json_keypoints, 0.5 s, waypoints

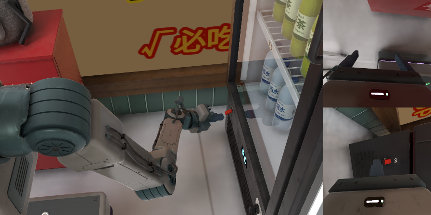R 567 -627 187, 34 -85 -40, 0 -42 91, 0. L 359 240 312, 0 0 -100, 0 -100 0, 110. Camera -346 -412 1232, 69 0 -73, -7 -100 -6
{"right": {"points": [526.1, -524.4, 234.9, 566.8, -622.5, 178.2, 566.8, -630.9, 196.3]}, "left": {"points": [358.7, 239.5, 431.9, 358.7, 174.7, 311.8, 358.8, 304.7, 312.0]}}

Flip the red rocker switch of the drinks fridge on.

{"right": {"points": [530.4, -541.3, 246.9, 570.9, -639.4, 189.9, 570.9, -647.9, 208.1]}, "left": {"points": [358.4, 239.7, 431.9, 358.6, 174.8, 311.8, 358.6, 304.8, 311.9]}}
